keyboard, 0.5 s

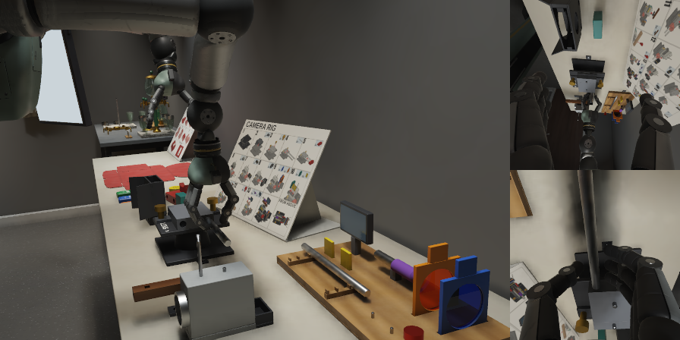R -111 323 993, 0 100 1, -94 0 -34, 29, tips 0 -25 145, 23 21 147, 0 21 146, -23 21 147. L -237 128 1347, 16 88 -45, 94 1 35, 126, tips 0 76 145, 23 -74 147, 0 -74 147, -23 -74 147. Base. Camera 406, -1 21 98, 100 5 0

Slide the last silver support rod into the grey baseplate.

R> d43 r28 s27 z27 thumb 0 -6 0 index 0 9 0 middle 0 9 0 ring 0 9 0
